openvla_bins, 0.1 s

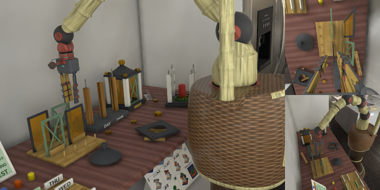R -309 13 1555, 7 95 31, -81 -13 57, 35. Base. Camera 697, -7 -95 -31

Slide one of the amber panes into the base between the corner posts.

128 134 131 128 126 127 67 128 128 128
